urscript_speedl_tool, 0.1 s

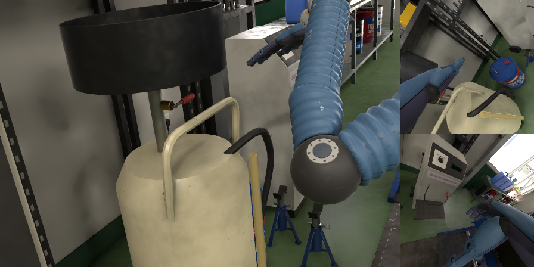R 767 236 1579, 0 100 0, -22 0 97, 116, tips 15 -27 139, 23 111 142, 6 111 142, -11 111 137. L 207 299 1107, -17 98 -6, 67 8 -74, 32, tips 62 -120 84, 27 -161 111, 4 -172 117, -18 -163 112. Camera 1223, -4 36 93, 99 12 0

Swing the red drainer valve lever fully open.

speedl(in_tool([0.000, 0.000, 0.000, 0.00, 0.00, 0.00]), a=5) # right
rq_move(0) # right
set_thumb([0.000, 0.000, 0.000]) # right
set_index([0.000, 0.000, 0.000]) # right
set_middle([0.000, 0.000, 0.000]) # right
set_ring([0.000, 0.000, 0.000]) # right
speedl(in_tool([-0.021, -0.039, 0.076, 0.15, -0.26, -0.60]), a=5) # left
rq_move(186) # left
set_thumb([0.000, 0.000, 0.000]) # left
set_index([0.000, 0.000, 0.000]) # left
set_middle([0.000, 0.000, 0.000]) # left
set_ring([0.000, 0.000, 0.000]) # left
